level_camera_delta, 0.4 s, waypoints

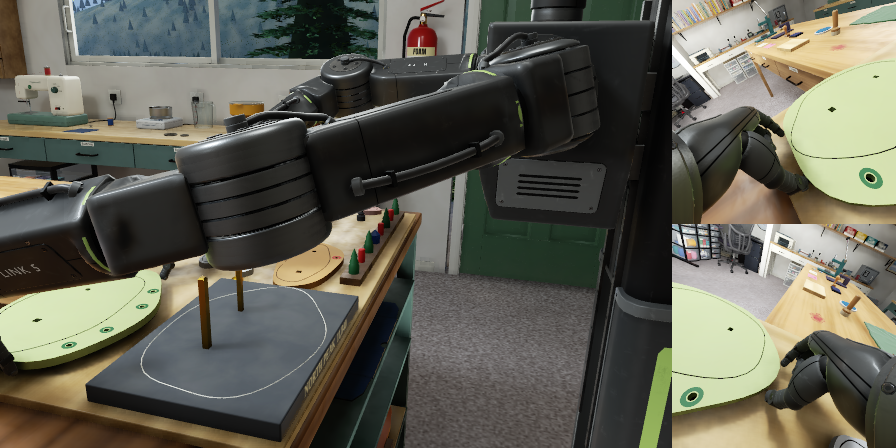R -292 333 817, -15 94 -31, -93 -2 38, 24, tips 13 14 105, 13 65 106, 5 37 62, -8 34 56, -18 33 50. L -393 333 548, 12 94 32, 91 2 -42, 42, tips 13 -2 105, 13 -77 106, 5 -37 63, -8 -33 56, -18 -33 50. Base. Camera 366, 0 30 96, 100 -1 0

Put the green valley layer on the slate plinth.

R496500489500500500501t500500500i500500500m501500500r500500500l500500500 L504500511500500500499t500500500i500500500m500500499r500500500l500500499 B500500500
